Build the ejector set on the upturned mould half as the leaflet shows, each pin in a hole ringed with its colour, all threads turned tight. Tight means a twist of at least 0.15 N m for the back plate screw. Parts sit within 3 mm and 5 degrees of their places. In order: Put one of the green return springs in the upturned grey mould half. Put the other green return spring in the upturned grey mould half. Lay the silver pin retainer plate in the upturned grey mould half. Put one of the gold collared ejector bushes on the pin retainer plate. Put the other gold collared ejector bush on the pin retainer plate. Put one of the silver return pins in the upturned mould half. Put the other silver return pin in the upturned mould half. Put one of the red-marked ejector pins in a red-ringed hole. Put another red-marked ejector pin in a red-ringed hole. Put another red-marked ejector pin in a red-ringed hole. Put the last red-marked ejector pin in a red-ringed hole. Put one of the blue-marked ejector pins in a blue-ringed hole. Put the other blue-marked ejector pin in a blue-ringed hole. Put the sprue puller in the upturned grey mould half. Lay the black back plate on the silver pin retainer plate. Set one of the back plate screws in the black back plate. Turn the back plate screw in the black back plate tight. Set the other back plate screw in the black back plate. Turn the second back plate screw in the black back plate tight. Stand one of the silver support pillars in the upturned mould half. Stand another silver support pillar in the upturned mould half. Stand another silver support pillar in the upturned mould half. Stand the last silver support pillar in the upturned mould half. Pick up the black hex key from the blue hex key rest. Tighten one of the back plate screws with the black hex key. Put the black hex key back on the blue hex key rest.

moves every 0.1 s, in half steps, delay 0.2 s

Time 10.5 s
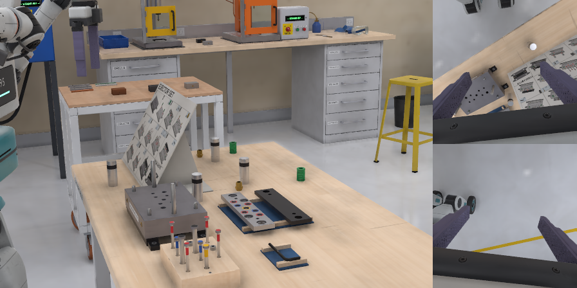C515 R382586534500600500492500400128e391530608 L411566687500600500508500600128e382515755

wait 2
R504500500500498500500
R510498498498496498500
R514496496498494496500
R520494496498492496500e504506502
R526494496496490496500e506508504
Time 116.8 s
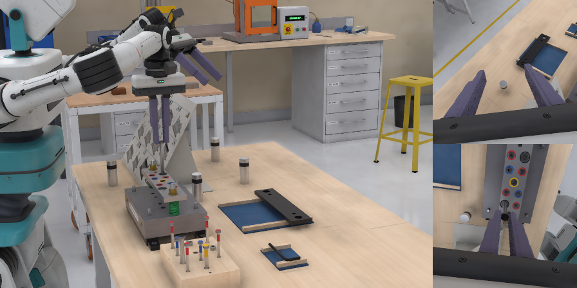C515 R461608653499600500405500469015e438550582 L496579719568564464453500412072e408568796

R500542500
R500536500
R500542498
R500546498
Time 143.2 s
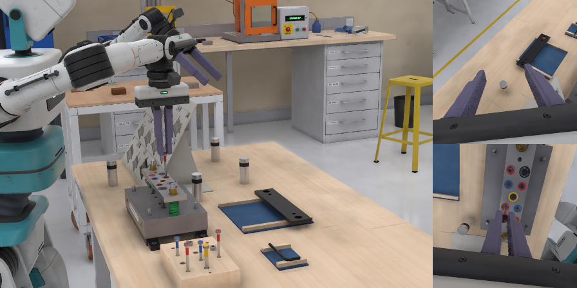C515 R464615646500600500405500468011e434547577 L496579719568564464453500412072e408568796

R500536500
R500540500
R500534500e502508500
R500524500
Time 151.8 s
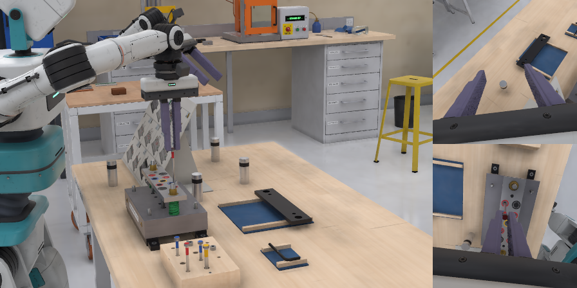C515 R470605626500600500405500468011e427545566 L496579719568564464453500412072e408568796

R500522498
R500528500
R500534500
R500538500
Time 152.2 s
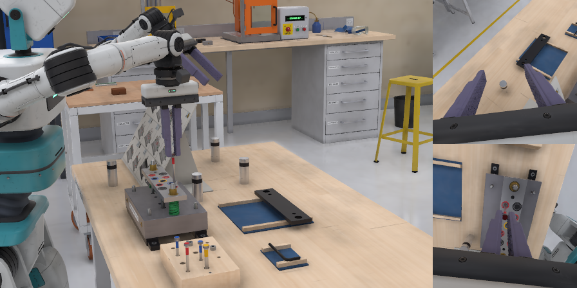C515 R470610626500600500405500468011e427547565 L496579719568564464453500412072e408568796

R500538500
R500532500
R500534500
R500540500
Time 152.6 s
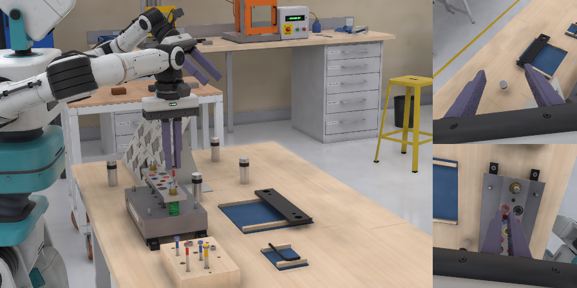C515 R471618626500600500405500468011e428551565 L496579719568564464453500412072e408568796

R500538500
R500528500e500506498
R500516500
hold
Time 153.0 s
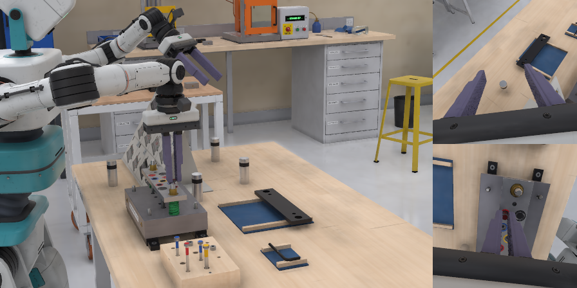C515 R470627626500600500405500468011e429554564 L496579719568564464453500412072e408568796

hold
hold
R500500500500500500510
hold
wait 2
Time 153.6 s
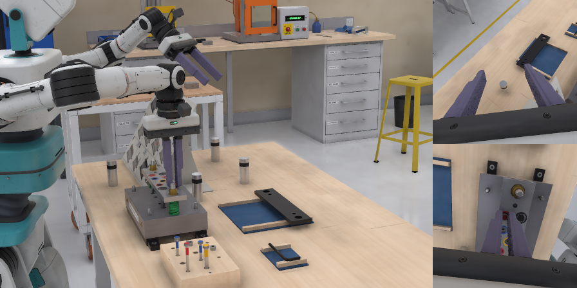C515 R470628626500600500405500468011e429554564 L496579719568564464453500412072e408568796

hold
hold
R500488498
R500464498
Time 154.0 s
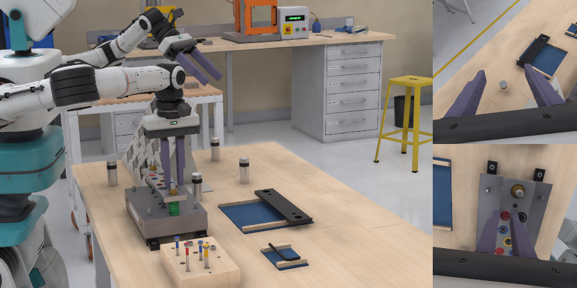C515 R470628626500600500405500468021e429554564 L496579719568564464453500412072e408568796

R504444482
R505436454
R509448426500500500503
R512474408
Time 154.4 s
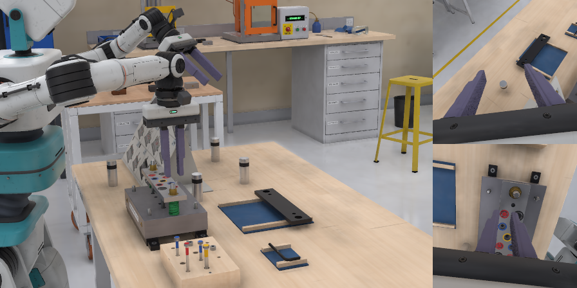C515 R471619623500600500405500468021e427552563 L496579719568564464453500412072e408568796

R514494398e459508457
R514502396e457510459
R514504394500500500504e463516465
R514506394e467516471
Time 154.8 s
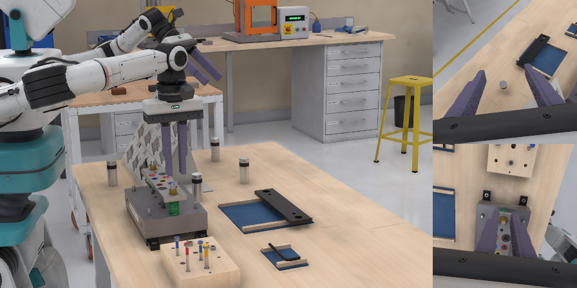C515 R474614602500600500405501468023e419552554 L496579719568564464453500412072e408568796

R514508396
R514508396498500500500
R514508396
R516510396
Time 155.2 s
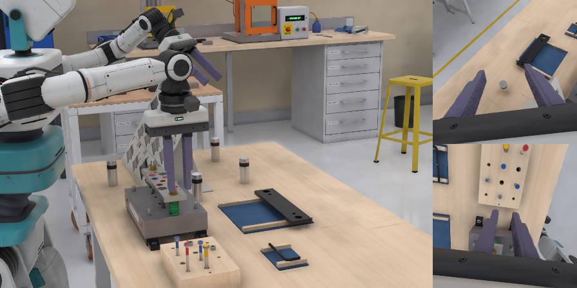C515 R477615579500600501405501468025e411556546 L496579719568564464453500412072e408568796

R514520402
R512532410
R509540434
R505542468
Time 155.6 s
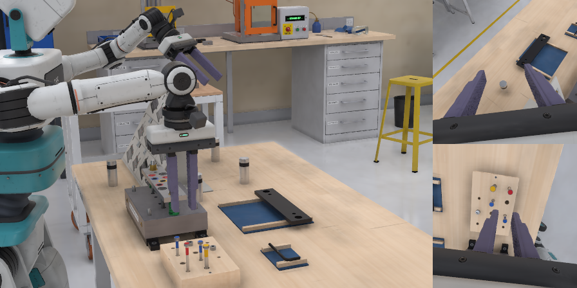C515 R480619556500600501405500468025e407559543 L496579719568564464453500412072e408568796

R502532490
R502514498
hold
hold
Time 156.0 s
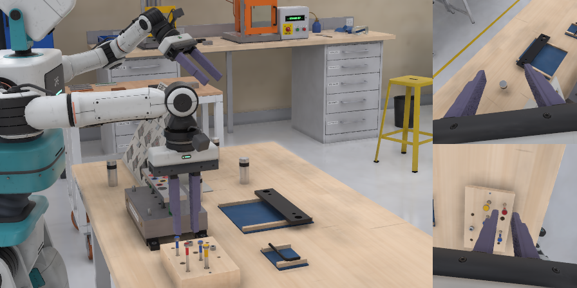C515 R481627550500600500405500468025e407563543 L496579719568564464453500412072e408568796

hold
hold
R498514502
R498528502e498504498
R498532500e502500500
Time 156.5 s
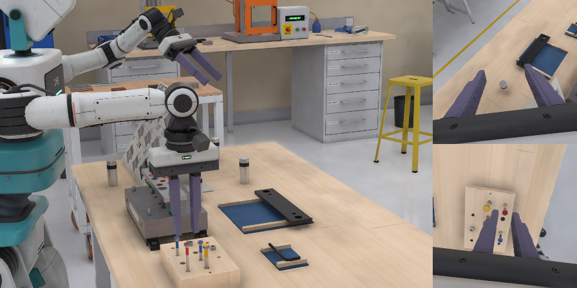C515 R482627550500600500405500468025e407563543 L496579719568564464453500412072e408568796

R500528502e502504500
R500516502
hold
hold
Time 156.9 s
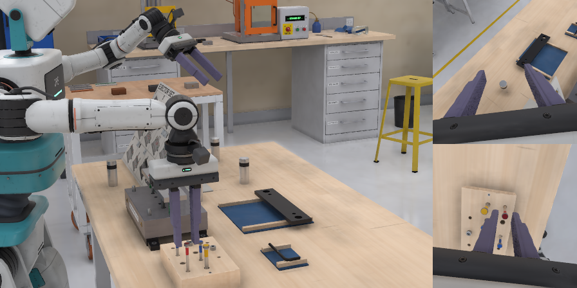C515 R481633550500600500405500468025e407563542 L496579719568564464453500412072e408568796

R500500500500500500476
hold
hold
hold
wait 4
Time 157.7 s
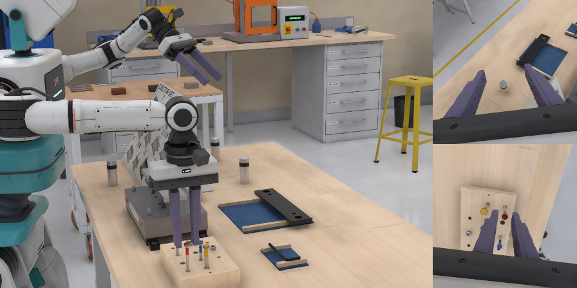C515 R481634550500600500405500468020e407564542 L496579719568564464453500412072e408568796

R500496500
R500478500
R500456500
R500442500
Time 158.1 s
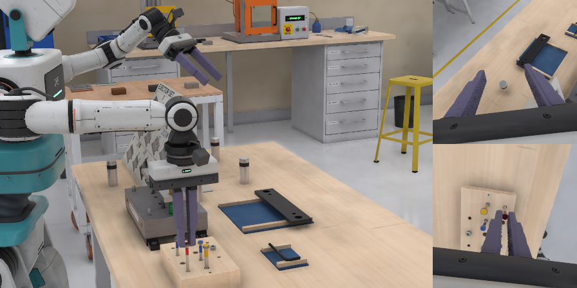C515 R481633550500600500405500468011e406563542 L496579719568564464453500412072e408568796

R500434502
R498424512
R492420526
R487430550
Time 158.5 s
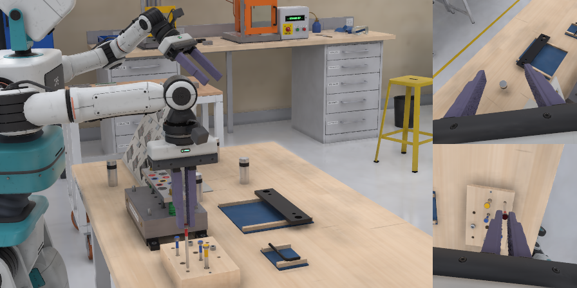C515 R481621550500600500405500468011e407560543 L496579719568564464453500412072e408568796

R481442572
R480454584e506474510
R478460588e508474512
R478466590e512478514
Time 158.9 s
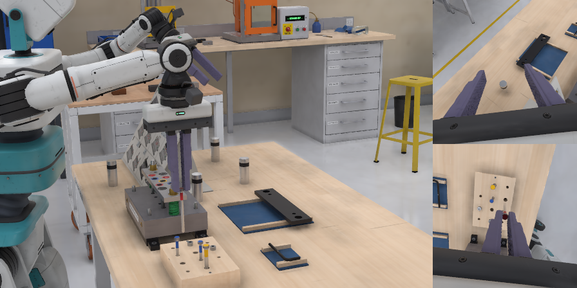C515 R479606561501600500405500468011e407556544 L496579719568564464453500412072e408568796

R478468590e514480516
R478472592e518478520
R476478594e520478522
R476482594e522478526
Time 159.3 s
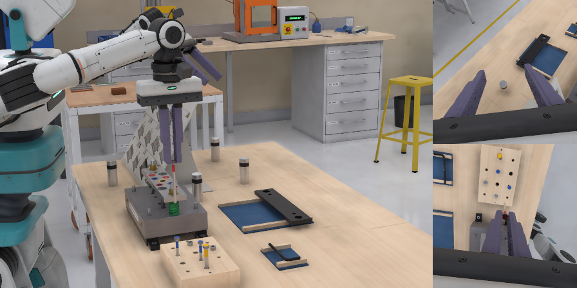C515 R473597581500600499405500468011e409550547 L496579719568564464453500412072e408568796

R476486594e525478530
R478492596e529478533
R478496596e529478535
R476502596e531480539
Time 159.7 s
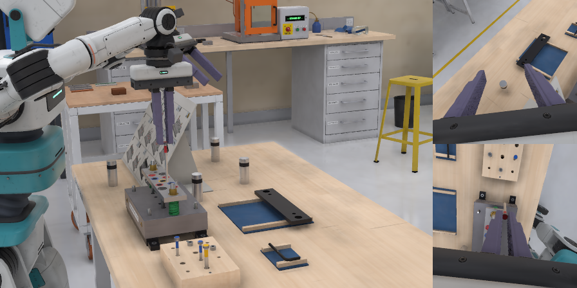C515 R468593602500600499405500468011e414545553 L496579719568564464453500412072e408569796

R476508592e531482541
R481530578e529494533
R487552558e524508524
R493554530e514514510
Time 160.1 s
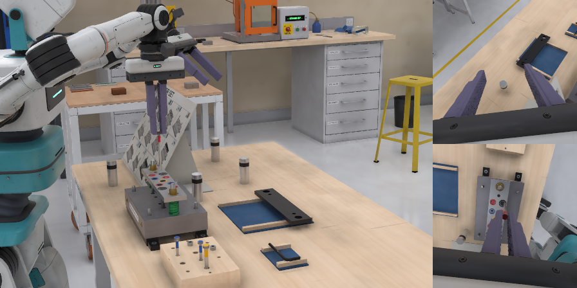C515 R462594623500600499405500468011e421540562 L496579719568564464453500412072e408568796

R498540510
R500522502
hold
hold
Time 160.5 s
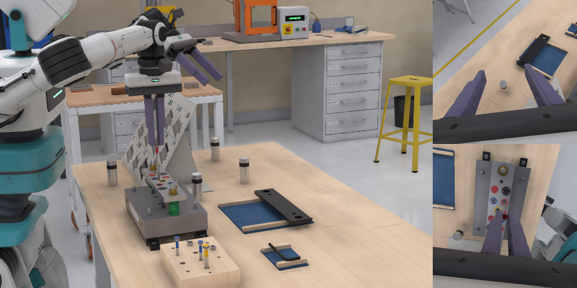C515 R460604631500600500405500468011e425542565 L496579719568564464453500412072e408569796

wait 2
R502500498
R502508498
R502516500
R500520500
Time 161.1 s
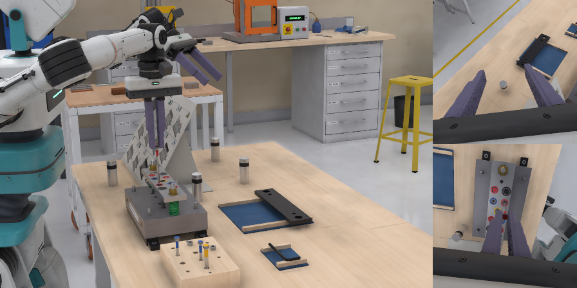C515 R461605631500600500405500468011e425543565 L496579719568564464453500412072e408568796

R500520500
R500524500
R500530500
R500536500
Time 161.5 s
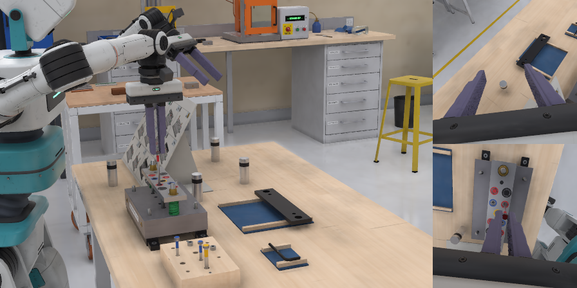C515 R461609631500600500405500468011e425545565 L496579719568564464453500412072e408568796

R500538500
R500536500
R500532500
R500536500
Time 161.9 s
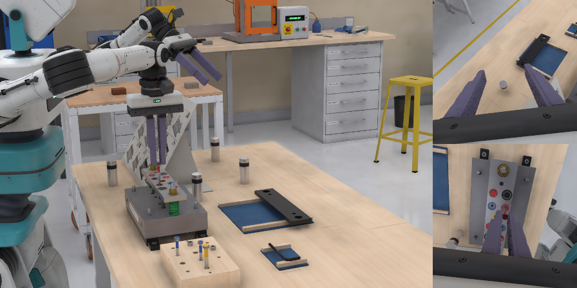C515 R461617631500600500405500468011e427548564 L496579719568564464453500412072e408568796

R500540500
R500534500e504510500
R500524500e502502500
R500510500
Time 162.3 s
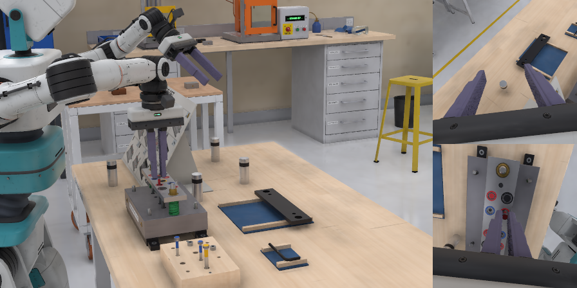C515 R461625631500600500405500468011e428552564 L496579719568564464453500412072e408568796

hold
hold
R500500500500500500510
hold
hold
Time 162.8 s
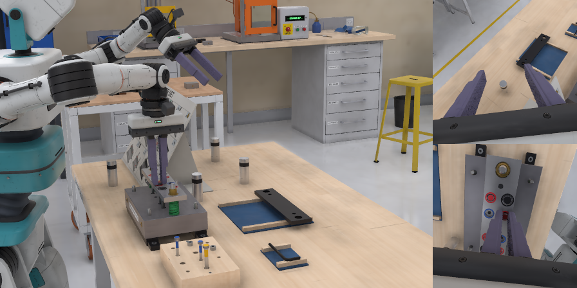C515 R461628631500600500405500468011e428552564 L496579719568564464453500412072e408568796

hold
hold
hold
R500486498
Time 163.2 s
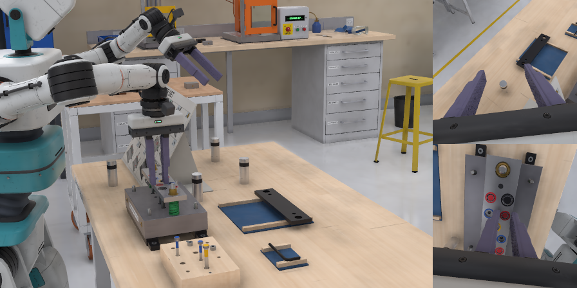C515 R461628631500600500405500468021e428552564 L496579719568564464453500412072e408568796

R500462498
R504444482
R509438456
R517450430500500500503
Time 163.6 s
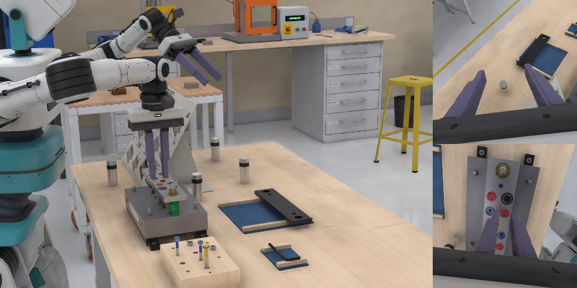C515 R461622631500600500405500468021e427550564 L496579719568564464453500412072e408568796

R520476408
R522496398500500502504
R522506396e457518459
R522512398e459514465
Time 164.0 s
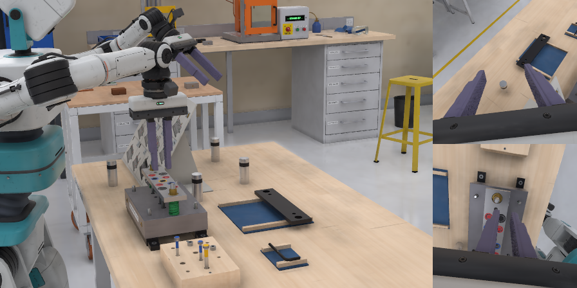C515 R466614611500600501405500468021e417552553 L496579719568564464453500412072e408568796

R524516398
R522522400
R522528400
R522534406
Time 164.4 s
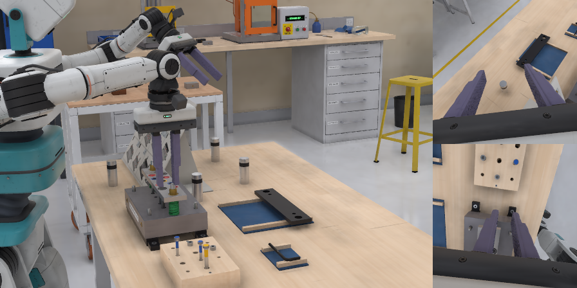C515 R470617590500600501405500468025e411555547 L496579719568564464453500412072e408568796

R519544418
R513550440
R507548470
R502532492
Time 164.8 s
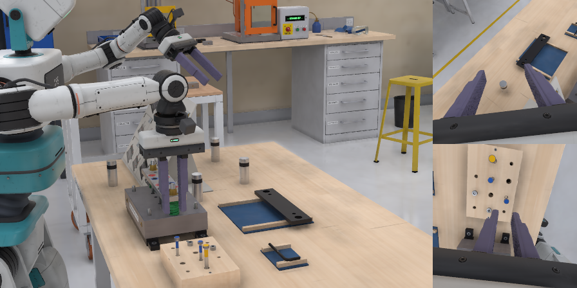C515 R475627570499600501405500468025e405561542 L496579719568564464453500412072e408568796

R500514500
hold
hold
hold
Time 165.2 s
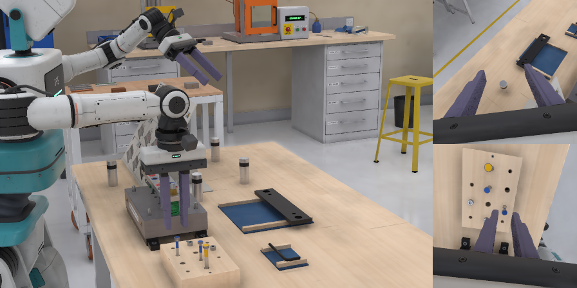C515 R475631569500600500405500468025e405563542 L496579719568564464453500412072e408568796

R502514502
R500528502
R500532500e500502500
R500526500500500498500
R500514502
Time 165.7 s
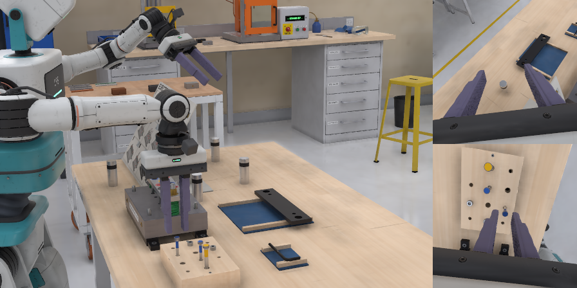C515 R475635569500600500405500468025e405564542 L496579719568564464453500412072e408568796

hold
hold
R500500500500502500476
hold
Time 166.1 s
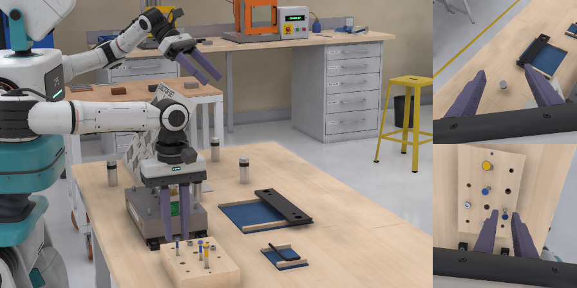C515 R475638569500600500405500468025e405564542 L496579719568564464453500412072e408568796

hold
hold
hold
hold
